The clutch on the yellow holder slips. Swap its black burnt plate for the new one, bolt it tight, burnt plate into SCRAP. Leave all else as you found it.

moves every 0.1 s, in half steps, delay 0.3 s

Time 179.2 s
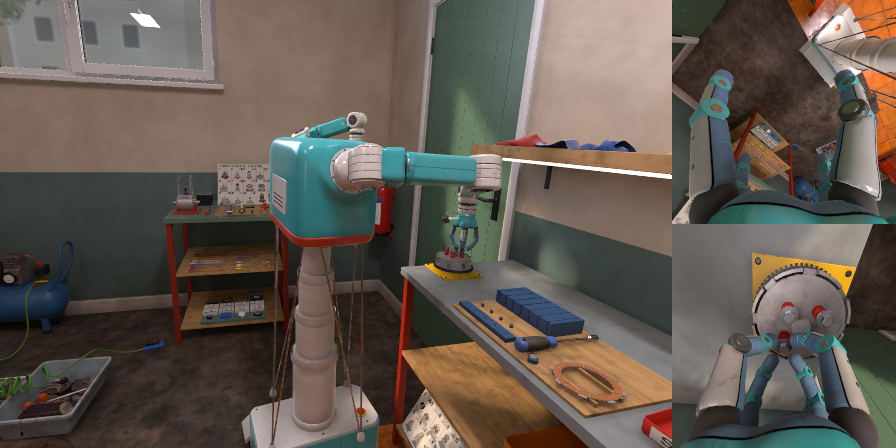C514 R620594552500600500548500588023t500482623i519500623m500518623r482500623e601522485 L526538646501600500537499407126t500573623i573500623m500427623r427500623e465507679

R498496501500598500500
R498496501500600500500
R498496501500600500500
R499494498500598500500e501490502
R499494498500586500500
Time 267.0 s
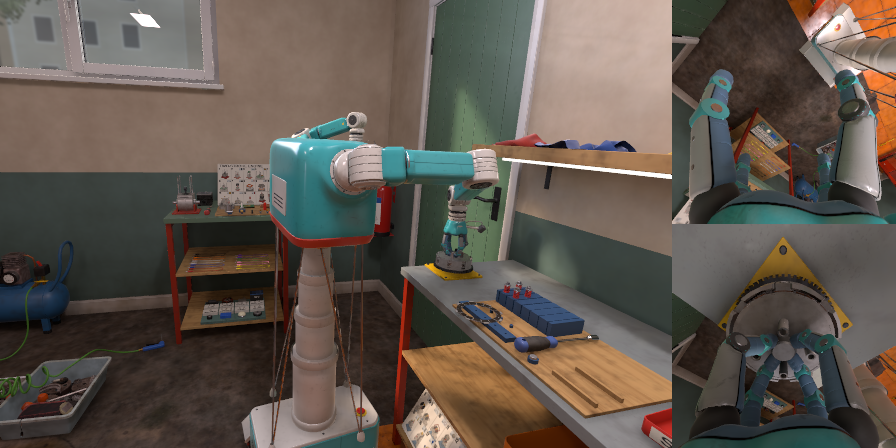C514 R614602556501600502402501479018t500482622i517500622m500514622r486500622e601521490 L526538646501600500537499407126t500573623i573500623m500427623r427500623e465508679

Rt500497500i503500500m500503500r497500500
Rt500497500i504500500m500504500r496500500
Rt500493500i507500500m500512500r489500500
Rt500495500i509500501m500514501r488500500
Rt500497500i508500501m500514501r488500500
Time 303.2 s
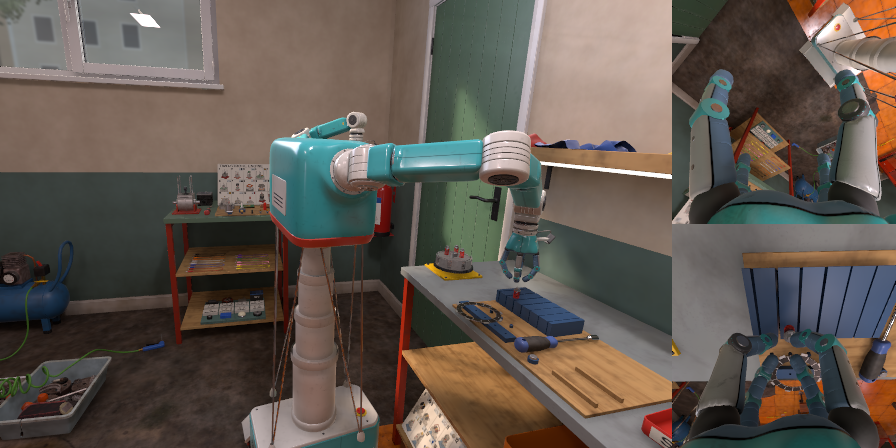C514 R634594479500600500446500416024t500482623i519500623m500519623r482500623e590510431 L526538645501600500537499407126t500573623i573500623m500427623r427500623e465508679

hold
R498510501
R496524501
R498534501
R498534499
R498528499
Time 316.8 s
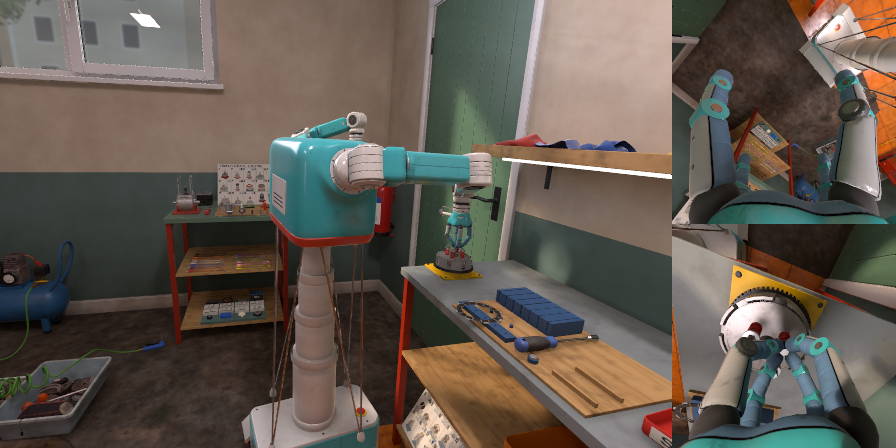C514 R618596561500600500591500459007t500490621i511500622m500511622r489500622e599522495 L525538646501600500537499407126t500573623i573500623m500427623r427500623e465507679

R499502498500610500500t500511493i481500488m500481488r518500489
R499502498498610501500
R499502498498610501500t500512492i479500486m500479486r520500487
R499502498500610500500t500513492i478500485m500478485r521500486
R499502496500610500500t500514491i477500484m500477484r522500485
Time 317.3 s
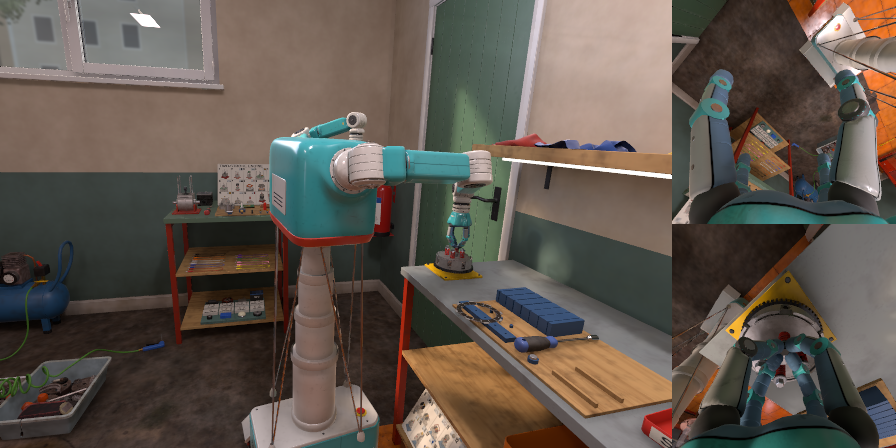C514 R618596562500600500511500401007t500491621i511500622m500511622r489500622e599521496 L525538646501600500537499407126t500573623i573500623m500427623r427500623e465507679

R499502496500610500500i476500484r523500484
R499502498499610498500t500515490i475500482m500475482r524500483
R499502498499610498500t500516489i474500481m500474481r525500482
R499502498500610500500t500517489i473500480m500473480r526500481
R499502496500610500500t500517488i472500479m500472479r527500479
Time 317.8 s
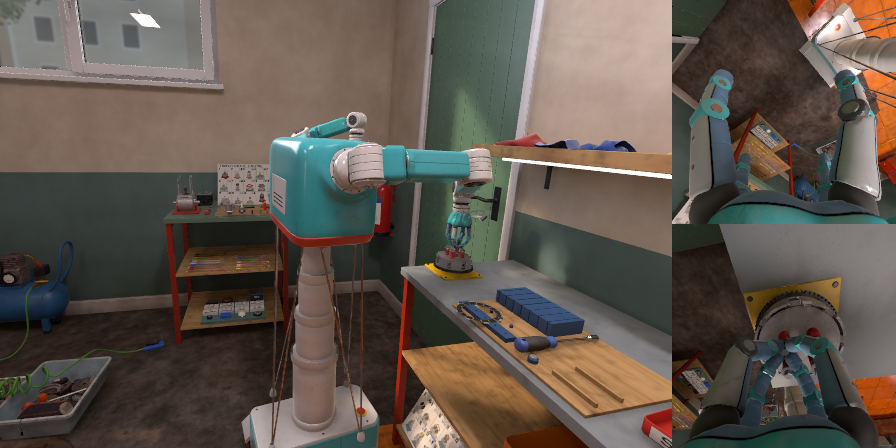C514 R618596562500600500420500440007t500491621i511500622m500511622r489500622e599520496 L525538646501600500537499407126t500573623i573500623m500427623r427500623e465507679

R499502496500610500500t500518488i471500478m500471478
R499502498500610500500t500519487i470500477m500471477r529500478e499490502
R499502498500610500500t500519486i470500475m500470475r529500476
R499502496498610499500t500520485i469500474m500469474r530500475
R499502496498610499500i468500473m500468473r531500474
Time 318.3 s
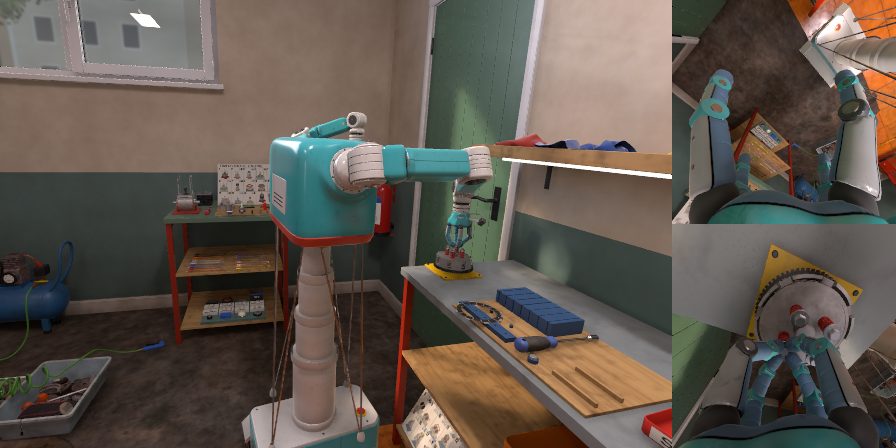C514 R618596562499600500407499538007t500491621i511500622m500511622r489500622e599518497 L526538646501600500537499407126t500573623i573500623m500427623r427500623e465508679

R498502499500610500500t500521484i467500472m500467472r532500473
R497502497500604500500i466500471m500467471r532500472
R499500496500564500500t500522483i466500469m500466469r533500470
R499502498498522499500t500523482i465500468m500465468r534500469
Ri464500467m500465467r534500468
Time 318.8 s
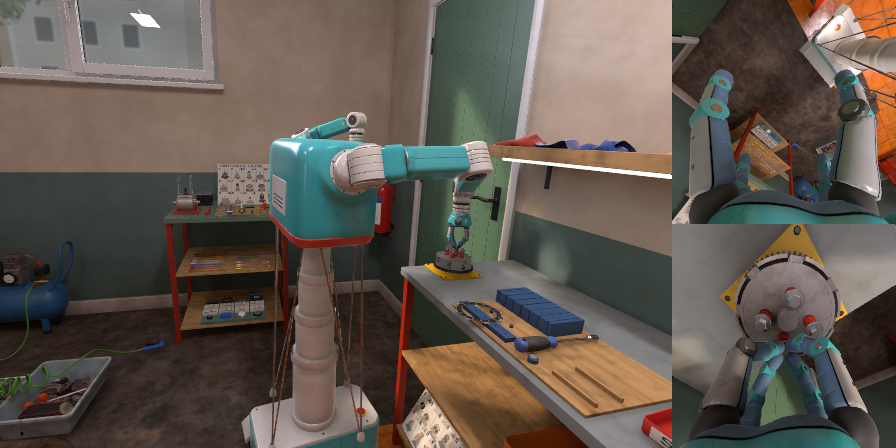C514 R618596561500600501489499599006t500491620i511500622m500511622r489500622e598516498 L526538645501600500537499407126t500573623i573500623m500427623r427500623e465508679

Rt500524481i464500466m500464466r535500467
R499500496500500500500
R499498496t500518487i470500476m500470476r529500477
R498496499t500505497i487500492m500487492r512500493
R498494499t500495502i501500500m500502500r498500500
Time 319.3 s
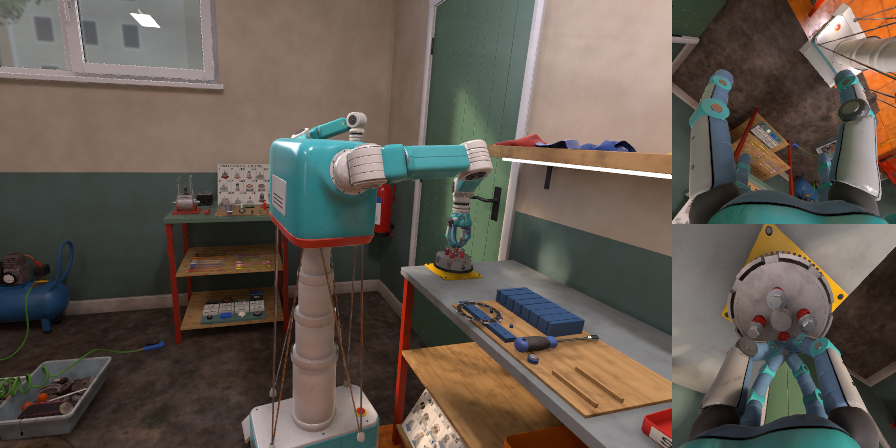C514 R618596561500600500493500600006t500492620i511500622m500511622r490500622e598515498 L526538646501600500537499407126t500573623i573500623m500427623r427500623e465508679

R498494499500492500500t500493503i503500501m500504501r495500502
R498494499500454500500t500494503i504500502r495500502
R499496498500414500500i503500501m500503501
R500498500500396500500t500499500r499500500
R500496500500392500500t500501500m500500501
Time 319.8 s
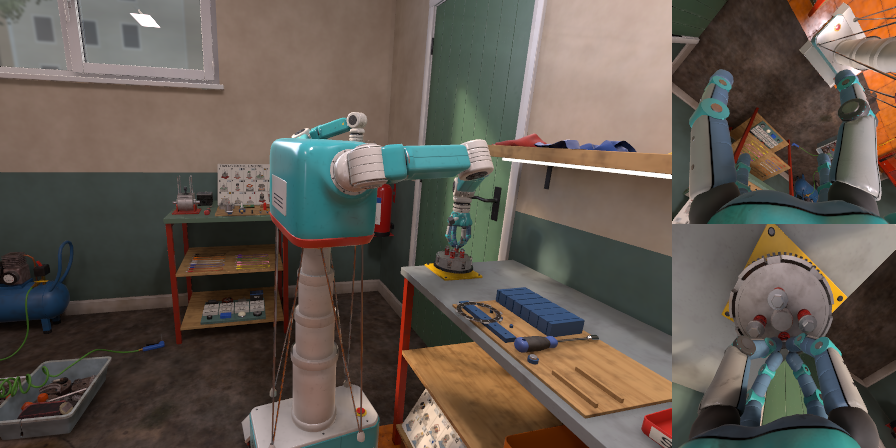C514 R618596561499600500478500598015t500485623i513500623m500514623r486500623e599515497 L526538646501600500537499407126t500573623i573500623m500427623r427500623e465508679

R498496501500390500500t500501499
R498498501500390500500
R498498501500392500500
R498496501502392499500m500500499
R499496498502390499500
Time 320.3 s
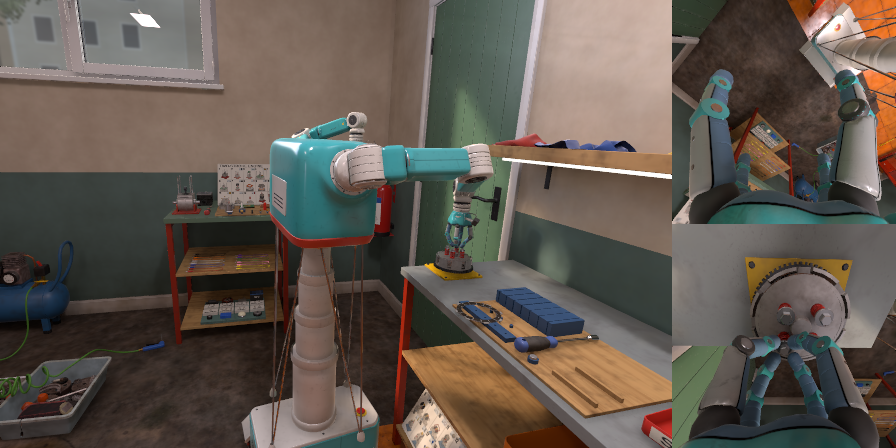C514 R618596561499600500406499533016t500485623i515500623m500515624r485500623e599518497 L526538646501600500537499407126t500573623i573500623m500427623r427500623e465508679

R499498498500392500500
R498498499500392500500
R498498501500392500500
R498496501500392500500
R498496499500392500500
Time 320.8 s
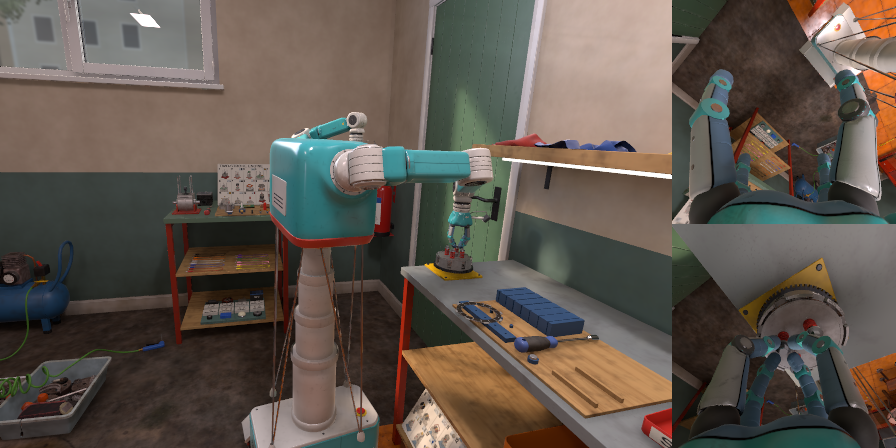C514 R618596561499600500424499435016t500485623i515500623m500515623r485500623e599520496 L526538646501600500537499407126t500573623i573500623m500427623r427500623e465508679

R498498499502390499500
R499498498502390499500
R500498500500392500500e499498504
R500498500500392500500
R498496501500392500500
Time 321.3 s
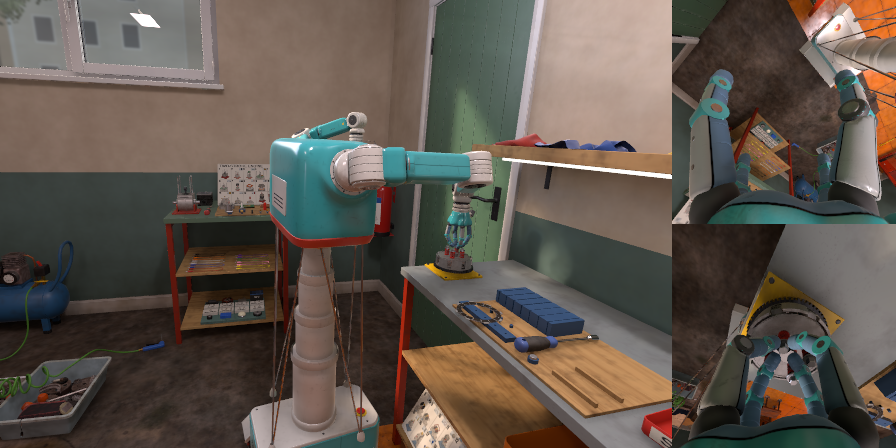C514 R618596561500600500517500401016t500485623i515500623m500515623r485500623e599522495 L526538646501600500537499407126t500573623i573500623m500427623r427500623e465508679

R498498499500392500500
R498496499500392500500
R499496498500390500500
R500498500500392500500
R500498500500392500500
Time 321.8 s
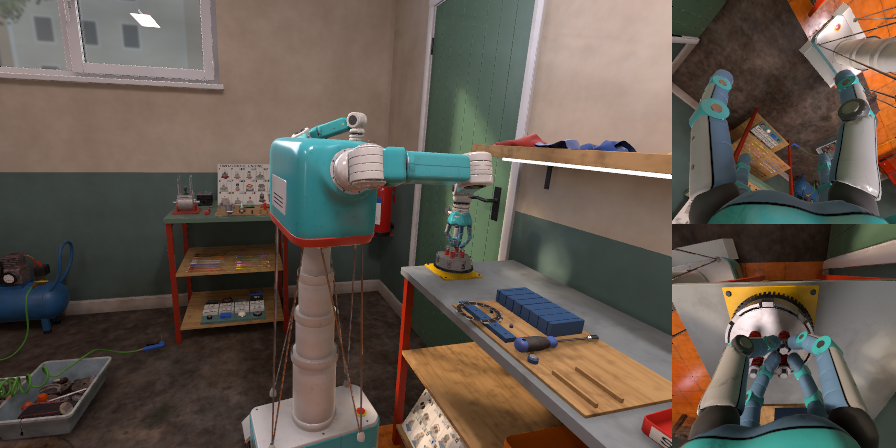C514 R618596561500600500593500464016t500485623i515500623m500515623r485500623e599522495 L526538646501600500537499407126t500573623i573500623m500427623r427500623e465508679

R498498499500390500500
R498498499500390500500
R498498501500392500500
R498496501500400500500
R498496501500438500500
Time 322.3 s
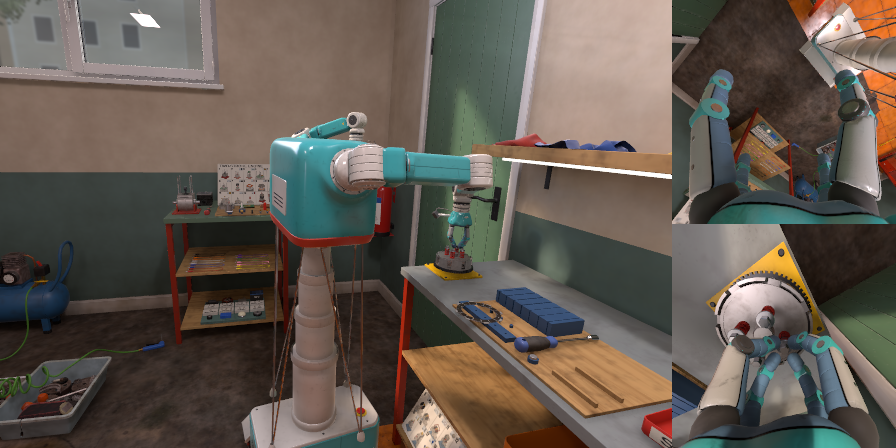C514 R618596561500600500578500562016t500485623i515500623m500515623r485500623e599523494 L526538646501600500537499407126t500573623i573500623m500427623r427500623e465507679

R499496498500478500500
hold
hold
R498502501t500503500i496500500m500497500r504500500
R498506501500508500500t500504498i494500497m500494497r506500497
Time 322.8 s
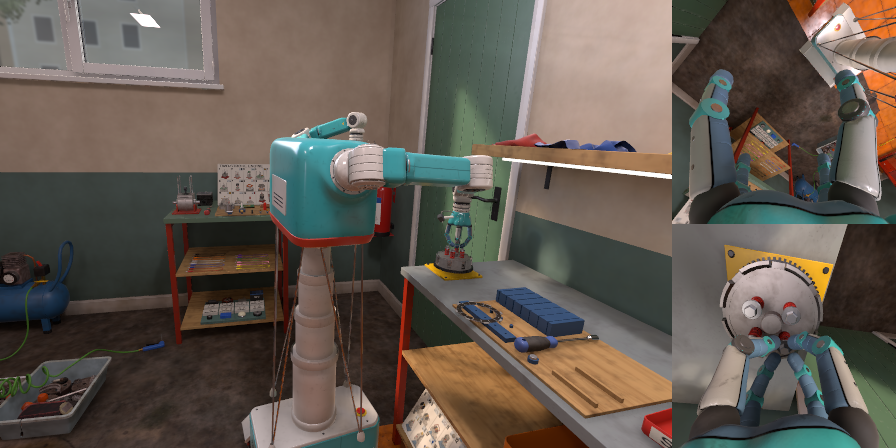C514 R618596561500600500540500592016t500485623i515500623m500515623r485500623e599524494 L526538646501600500537499407126t500573623i573500623m500427623r427500623e465507679

R498504501500546500500t500514492i479500487m500479488r521500487
R499500498500586500500t500503499i495500498m500496498r505500498
R499502498500606500500t500502499i493500497m500494497r507500497
R498502499500610500500t500503499i492500496m500492496r508500496
R498502499500610500500t500504498i490500495m500491496r510500495
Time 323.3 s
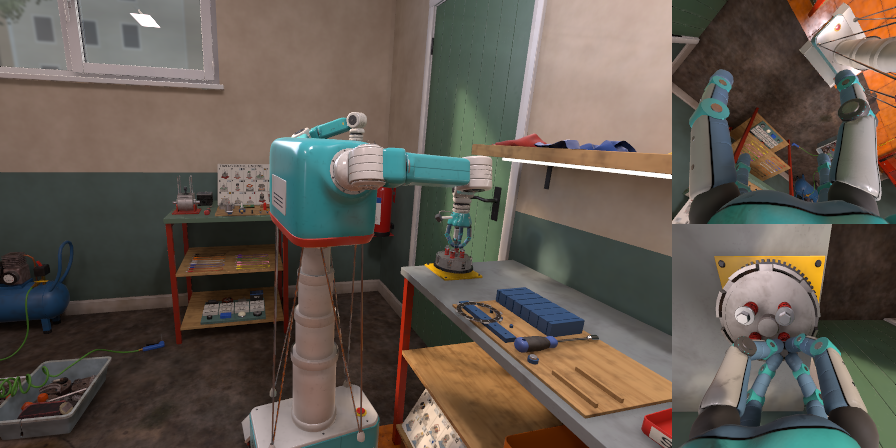C514 R618596561500600500568500573007t500490621i511500622m500511621r489500622e599524494 L525538646501600500537499407126t500573623i573500623m500427623r427500623e465507679

R499502498500610500500t500505498i489500495m500490495r511500495
R499502498500608500500t500506497i488500493m500489494r512500493e500492506
R498502499500608500500i486500492m500487493r513500492
R499502498500610500500t500507496i485500492m500486492r515500492
R499502498501610502500t500508496i484500491m500485492r516500491
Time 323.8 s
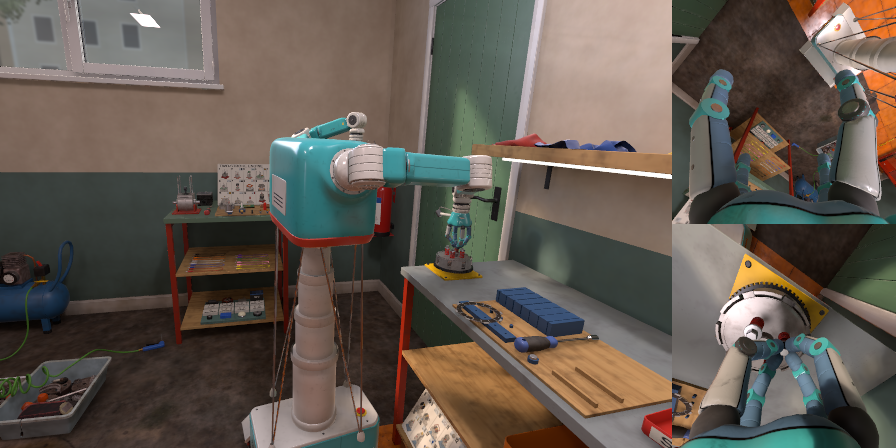C514 R618596561500600500598500479007t500490621i511500622m500511622r489500622e599523495 L525538645501600500537499407126t500573623i573500623m500427623r427500623e465507679

R499502498500612500500t500509495i483500490m500484491r517500490
R499502498500610500500t500510494i482500488m500483489r518500488
R498502499500610500500i481500488m500482489r519500488
R499502498500610500500t500511493i479500487m500480488r520500487
R499502498500610500500t500512493i478500486m500479487r521500486
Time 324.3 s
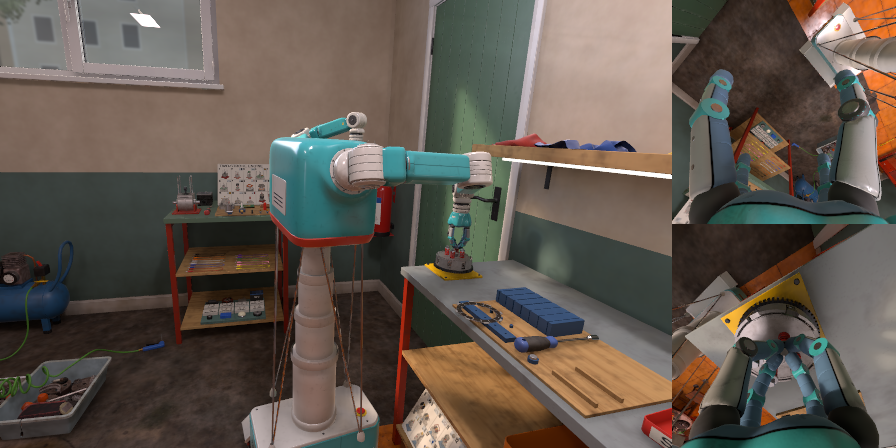C514 R618596561500600500532500405007t500491621i511500622m500511622r489500622e599522495 L525538646501600500537499407126t500573623i573500623m500427623r427500623e465507679

R499502498500610500500t500513492i477500485m500478486r523500485
R499502498500610500500t500513491i476500483m500477484r524500483
R499502498500610500500t500514490i475500482m500476483
R499502498500610500500t500515490i474500481m500475482r526500481
R499502498500610500500t500515490i473500480m500474481r527500480
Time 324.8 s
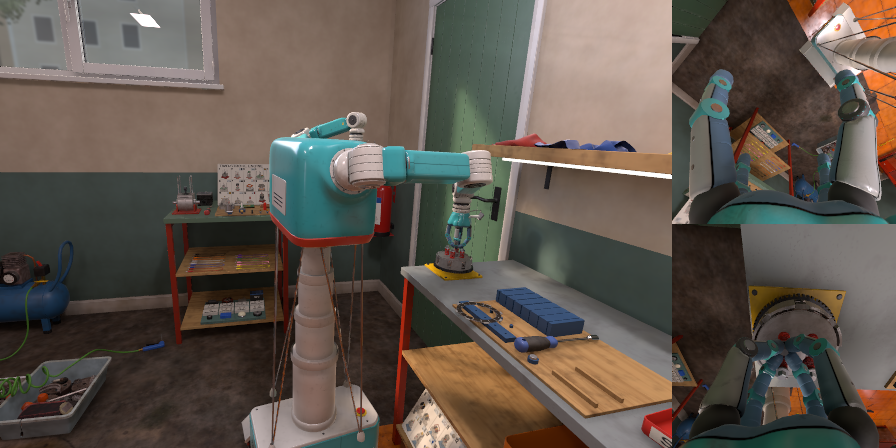C514 R618596561500600500427500432006t500491621i511500622m500511622r489500622e599521496 L525538646501600500537499407126t500573623i573500623m500427623r427500623e465507679

R499502498500610500500t500516489i472500479m500473480r528500479e499490502
R499502498500610500500i471500478m500472479r528500478
R499502498500610500500t500517488i471500477m500472478r529500477
R499502498500610500500t500518487i470500475m500471476r530500475
R499502498498610501500i469500474m500470475r531500474
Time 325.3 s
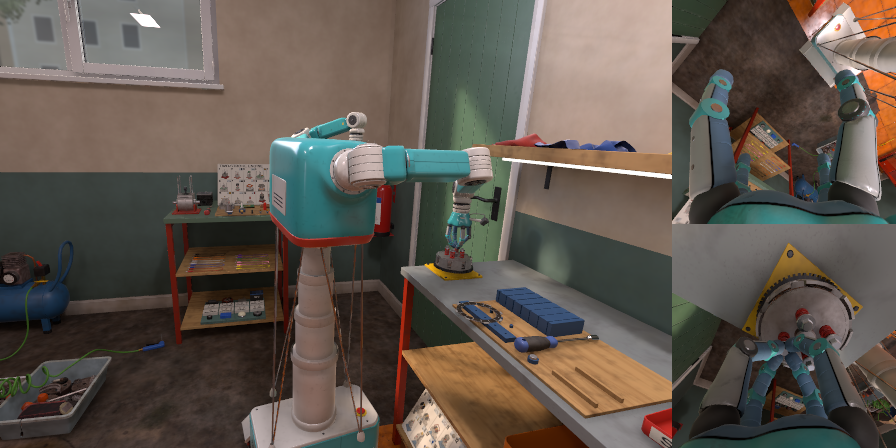C514 R618596561500600500402500518006t500491621i511500622m500511622r489500622e599519496 L525538646501600500537499407126t500573623i573500623m500427623r427500623e465508679

R499502498498610499500t500519486i468500473m500469474r532500473
R499502498499610498500t500520485i467500472m500468473r533500472
R499500498500602500500i467500471m500467472r533500471
R499500496500564500500t500520485i466500469m500467470r534500469
Ri465500468m500466469r535500468
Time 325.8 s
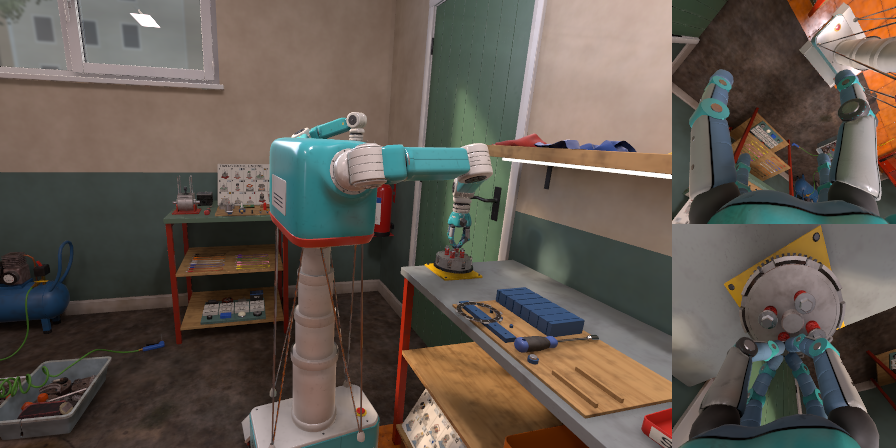C514 R618596562500600500466500594005t500492620i511500622m500511622r489500622e599517497 L525538646501600500537499407126t500573623i573500623m500427623r427500623e465508679

Ri464500467m500465468r535500467
Rt500518486i464500465m500464466r536500465
hold
R499500498t500513492i470500476m500471477r529500476
R499498498t500501500i487500492m500488492r512500492
R499496498t500491505i502500500m500502500r498500500
R498494499500494500500t500489506i504500501m500504501r496500501
R498496499500454500500t500488506i505500501m500505501r495500501
R500496500500412500500
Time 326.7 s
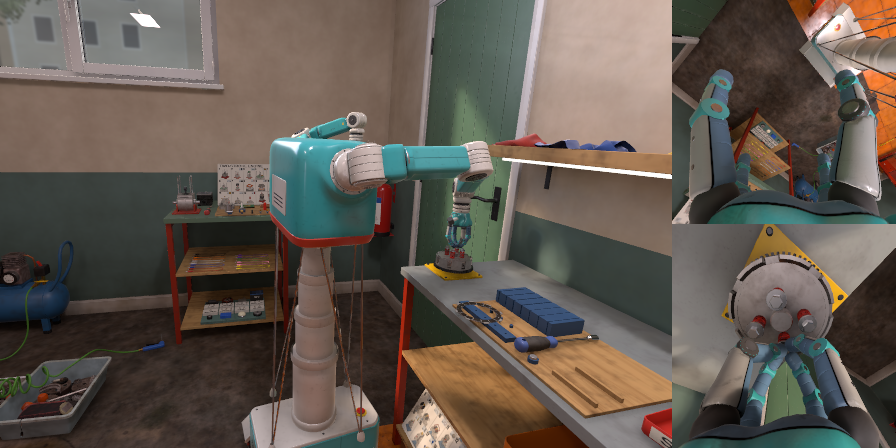C514 R618596561500600500493500600003t500495618i511500622m500511622r489500622e599516497 L526538646501600500537499407126t500573623i573500623m500427623r427500623e465508679

R500498500500396500500t500499500i501500500m500501500r498500500
R498498501500392500500t500501500
R498498499500390500500r501500500
R498496499500392500500t500501500
R498496501500392500500
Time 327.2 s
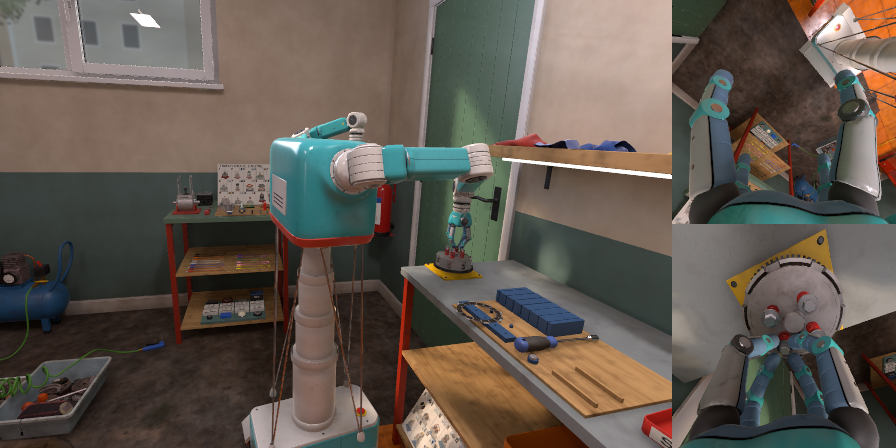C514 R618596561500600500427500568018t500484623i515500623m500515623r485500623e599518496 L526538646501600500537499407126t500573623i573500623m500427623r427500623e465508679

R500498500500392500500
R500498500502390499500
R498498499502390499500
R498496499500392500500
R500496500500392500500
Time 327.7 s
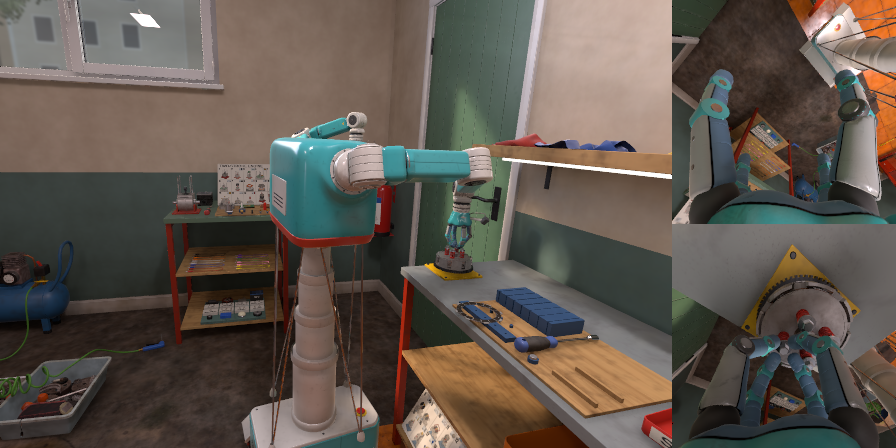C514 R619596561500600500404500472017t500485623i515500623m500515623r486500623e599520496 L526538646501600500537499407126t500573623i573500623m500427623r427500623e465508679

R498498501500390500500
R498498499500392500500
R498498499500392500500
R499498498502390499500
R500496500502390499500
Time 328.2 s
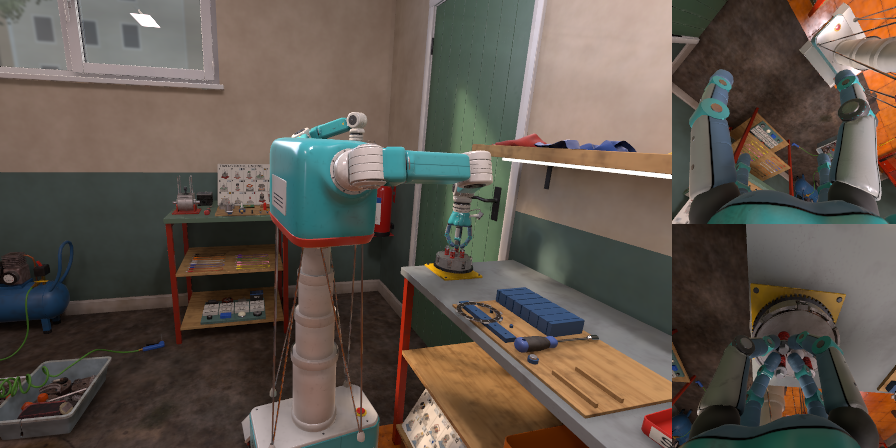C514 R618596561500600500475500403017t500485623i515500623m500515623r486500623e599522495 L526538646501600500537499407126t500573623i573500623m500427623r427500623e465508679

R500496500500392500500
R498498499500392500500
R498498499500392500500
R499496498500392500500
R498498501500392500500
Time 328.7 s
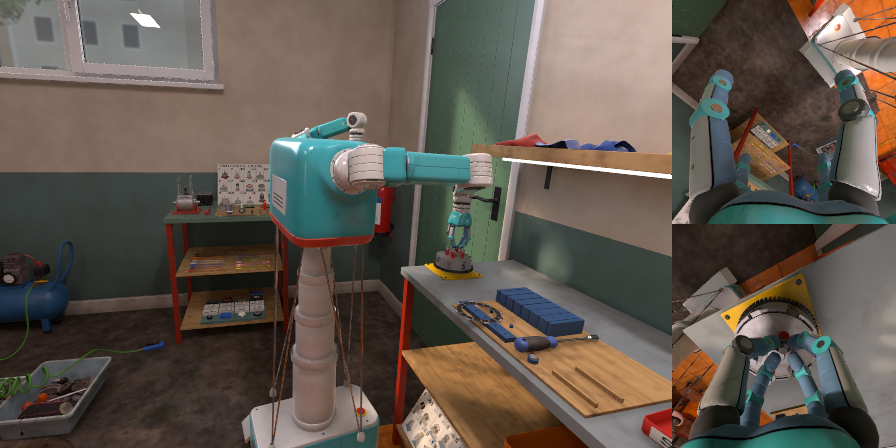C514 R618596561500600500578500437017t500485623i515500623m500515623r486500623e599523494 L526538646501600500537499407126t500573623i573500623m500427623r427500623e465508679

R498498501500390500500
R498498501500390500500
R499496498500392500500
R498496499500392500500
R498496501500390500500
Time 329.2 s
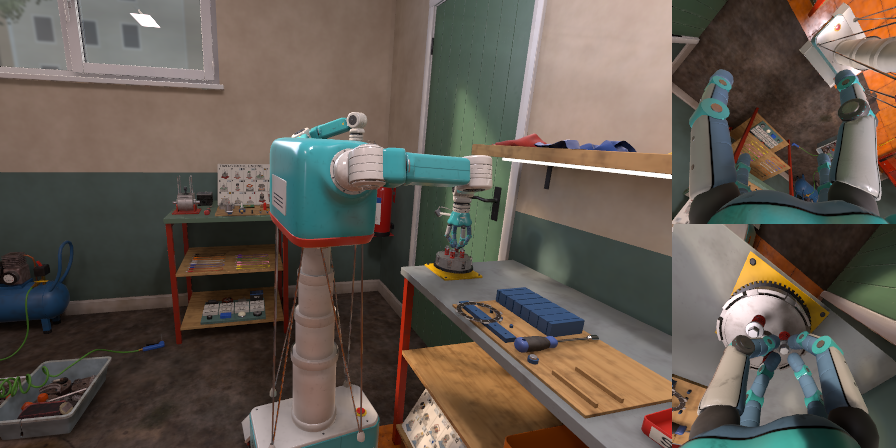C514 R618596561500600500597500525017t500485623i515500623m500515623r486500623e599524494 L526538646501600500537499407126t500573623i573500623m500427623r427500623e465508679

R500498500500398500500
R499498498500438500500
R498498499500478500500
hold
hold
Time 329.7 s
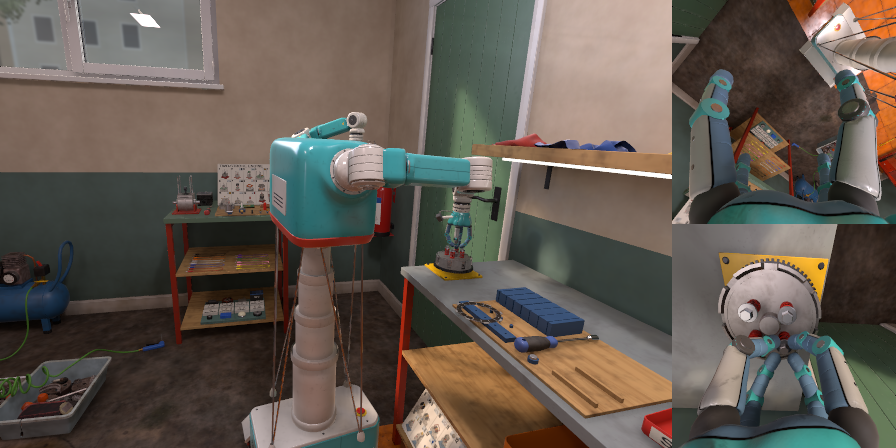C514 R618596561500600500542500591017t500485623i515500623m500515623r486500623e599525494 L526538646501600500537499407126t500573623i573500623m500427623r427500623e465508679

R500502500t500504500i496500500m500497500r504500500
R500506500500508500500t500505497i493500497m500494497r506500497
R498504499500546500500t500516491i479500487m500479488r521500487e500498500
R498500499500588500500t500504498i495500497m500496498r505500497
R499500498500606500500t500504499i493500497m500494498r507500497
